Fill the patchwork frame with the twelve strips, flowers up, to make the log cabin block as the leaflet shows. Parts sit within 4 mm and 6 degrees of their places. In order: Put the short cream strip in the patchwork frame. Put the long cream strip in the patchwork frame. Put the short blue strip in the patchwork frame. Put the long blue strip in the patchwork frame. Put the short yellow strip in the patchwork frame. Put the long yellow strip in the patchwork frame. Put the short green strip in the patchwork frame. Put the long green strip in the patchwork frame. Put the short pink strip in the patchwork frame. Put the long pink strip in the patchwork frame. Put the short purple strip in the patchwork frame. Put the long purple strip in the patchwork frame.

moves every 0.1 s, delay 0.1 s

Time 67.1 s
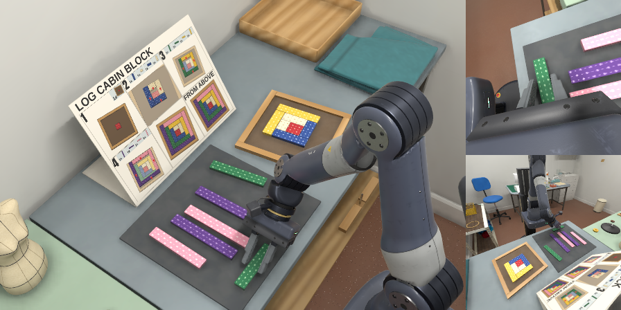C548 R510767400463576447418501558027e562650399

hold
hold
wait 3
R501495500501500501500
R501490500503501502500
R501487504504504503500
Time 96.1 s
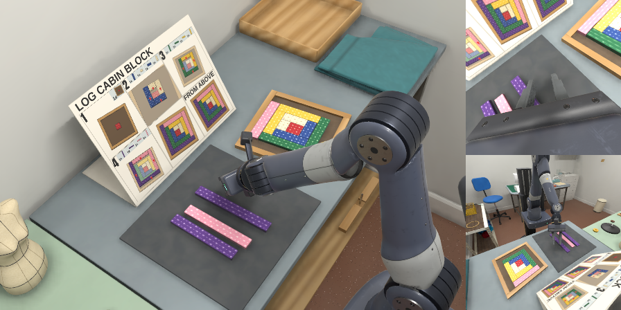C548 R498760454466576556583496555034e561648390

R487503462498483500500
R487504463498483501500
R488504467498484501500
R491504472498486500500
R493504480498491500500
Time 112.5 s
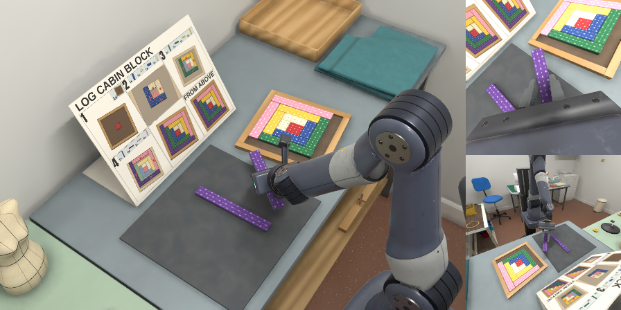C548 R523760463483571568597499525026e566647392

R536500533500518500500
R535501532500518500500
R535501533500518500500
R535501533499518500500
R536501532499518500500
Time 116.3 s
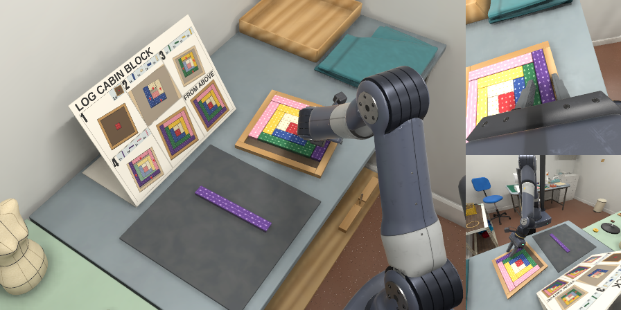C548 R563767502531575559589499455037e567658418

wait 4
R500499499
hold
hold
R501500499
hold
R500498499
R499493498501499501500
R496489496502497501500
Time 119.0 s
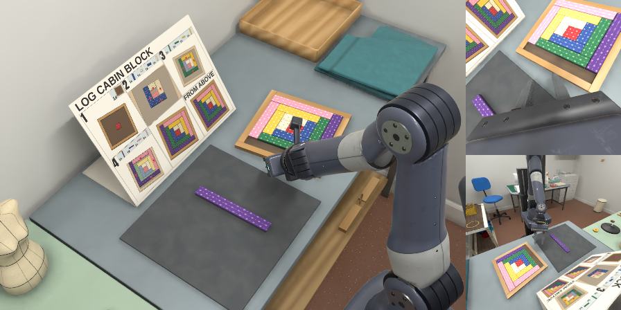C548 R525759468477576561593499535037e570647393

R473502474499482500500
R473502475499482500500
R472502474499482500500
R472503474499482500500
R472503475499483500500
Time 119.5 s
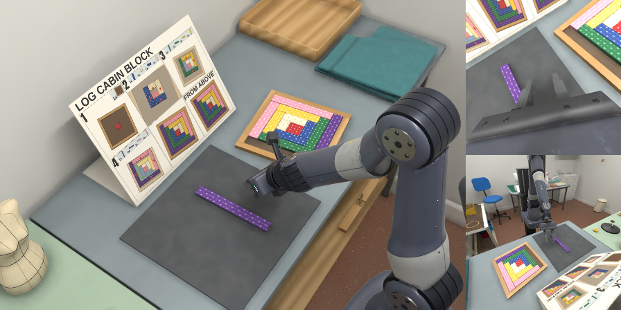C548 R509760453457576549574499567037e568646390

R475503477499484500500
R480503481499487500500
R486503487499490500500
R491504493499494500500
R496504496
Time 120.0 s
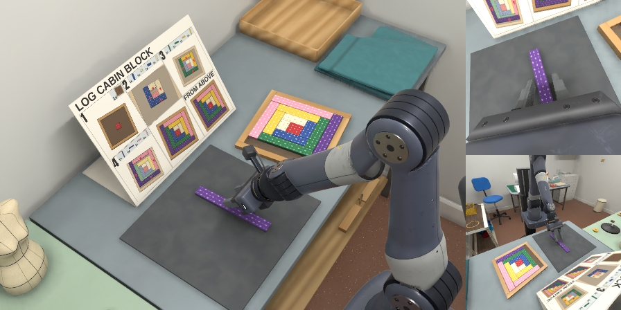C548 R498762443448577537557500582037e565647391

R500504499
R501502500
hold
hold
R501500500500500500500
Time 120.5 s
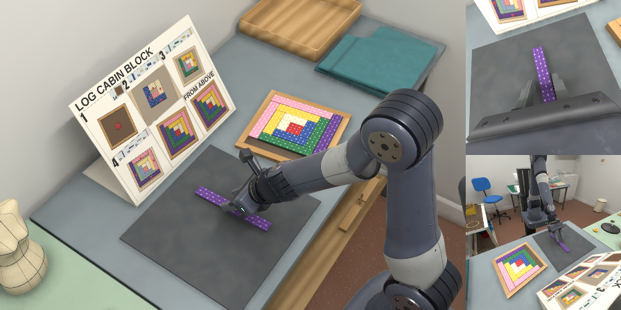C548 R497764443447577535556500583037e564648392

hold
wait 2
R501505500499500499500
R501510500499500498500
R500510500499500498500
R500507500499500499500
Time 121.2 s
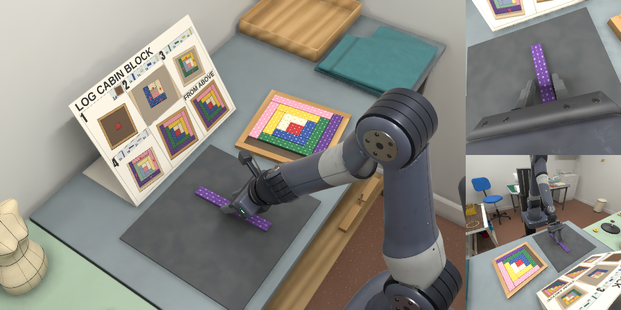C548 R497767443449579534555500583037e561649394

R500504500499500499500
hold
hold
R501499500500500500463
hold
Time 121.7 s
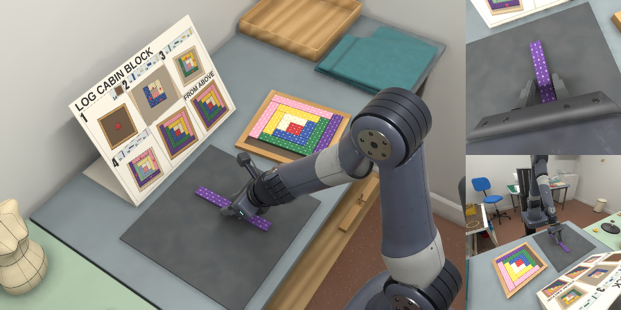C548 R497768443450580533555500583035e561649394

hold
hold
hold
hold
R501493500501500501500
R502485502502500503500
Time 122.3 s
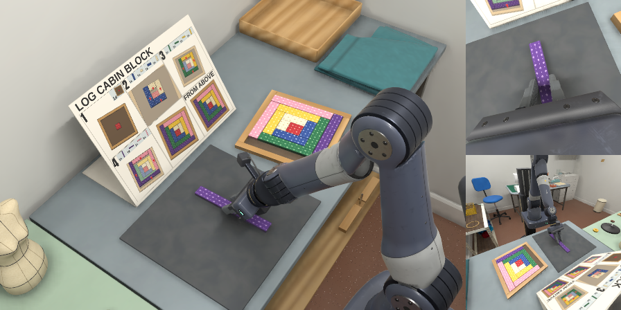C548 R497768443450580533555500583026e561649394

R508479509503499504500
R515476518503499504500
R521476527503500504500
R525478534503500504500
R527484538503499502500
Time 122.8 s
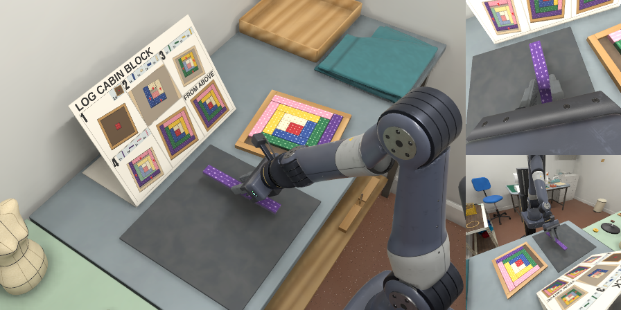C548 R504757451444574537555500584026e570646391

R528489538502498500500
R528496539501498499500
R528502539500498498500
R528509539498497497500
R526514536497496496500
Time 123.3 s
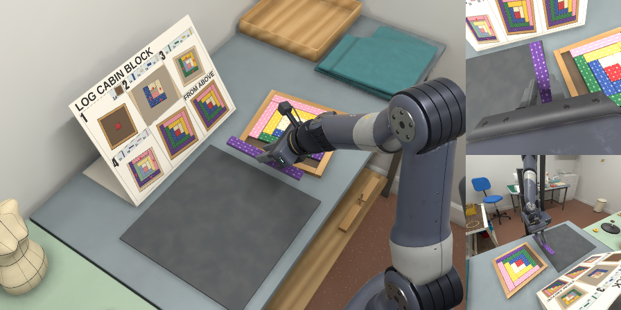C548 R520755474443574534550499586026e575648401

R523516532497496496500
R518516525497497496500
R513514517498498497500
R507511509499498499500
R503507504499499499500
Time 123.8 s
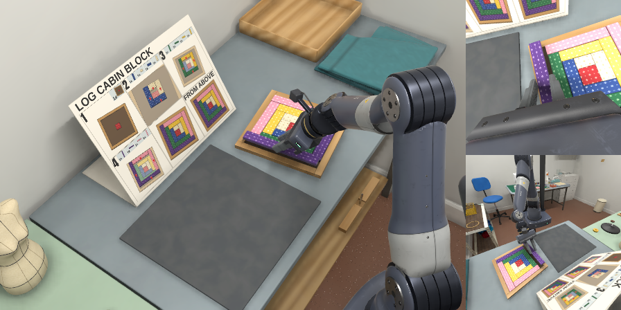C548 R528762486445579528545500589026e576653413

R501504501
hold
R500500499
hold
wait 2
R500502500498500502500
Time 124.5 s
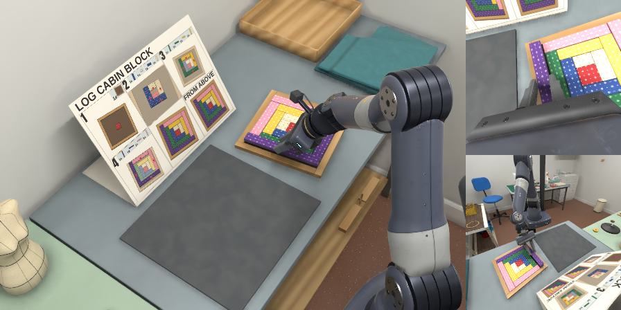C548 R529764486446580527545501589026e576655416

R501505500495501503500
R501505501494501503500
R501504501495500503500
R502503502
R502500503
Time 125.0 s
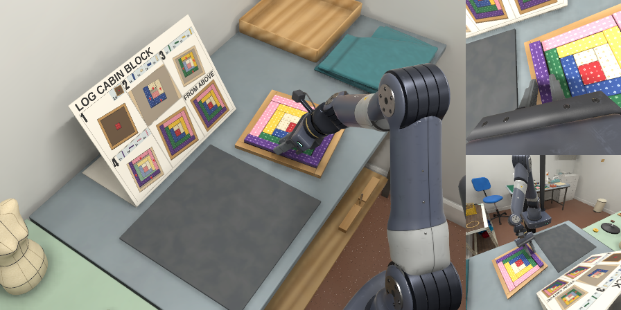C548 R529766487442579521545510589026e576657419

R501499502501500499500
R500500500502500498500
R499501499503500497500
R499501499502500497500
R499500500502500498500
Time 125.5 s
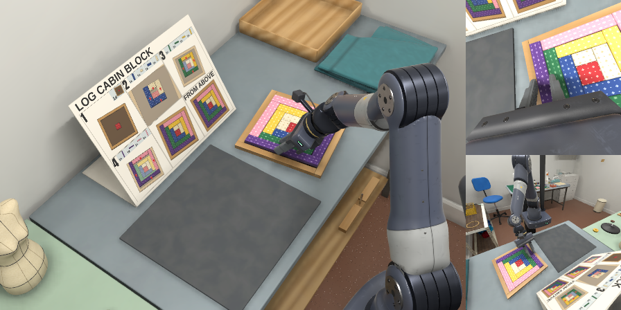C548 R529767487444580522545507589026e575657419

R498499500
R499500500502500500500
R500500499503500500500
R500500499503500500500
R500500499502500500500
